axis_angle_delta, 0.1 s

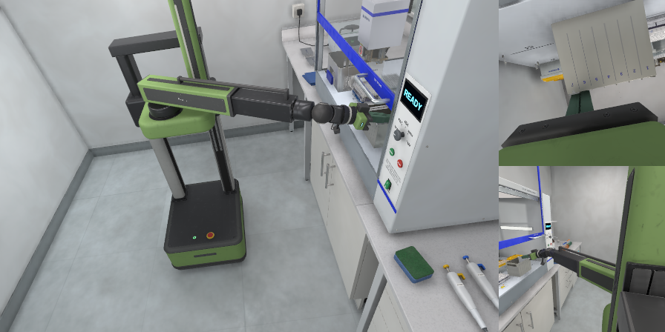R 417 886 117, 0 97 -25, -100 0 0, 1. Camera 1292 384 768, -74 -2 -67, 8 99 -12

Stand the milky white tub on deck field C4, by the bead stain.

position: 0.0 0.0 0.2; rotation: 0.99 -0.11 0.03 0.1; gripper: 0.3
